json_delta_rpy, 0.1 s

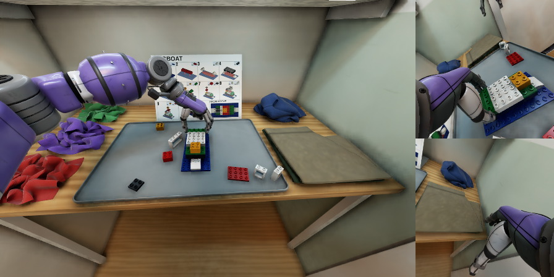R 513 -335 166, 0 0 -100, 99 -14 0, 96, tips 15 -12 123, 21 106 124, 4 106 125, -13 107 122. L 581 217 72, -2 -1 -100, -38 92 0, 57, tips 15 -10 125, 23 -82 125, 7 -83 125, -11 -43 56. Base. Head 21 39. Camera 203 30 372, 72 27 -63, 35 -94 0

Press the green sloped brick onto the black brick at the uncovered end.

{"left": {"position": {"x": 0.0, "y": -0.1, "z": 3.3}, "grip": 0.45, "thumb": {"thumb_x": -1.9, "thumb_y": 21.5, "thumb_z": 6.1}, "index": {"index_x": 1.0, "index_y": -11.7, "index_z": 2.5}, "middle": {"middle_x": 0.3, "middle_y": -10.3, "middle_z": 2.9}}}
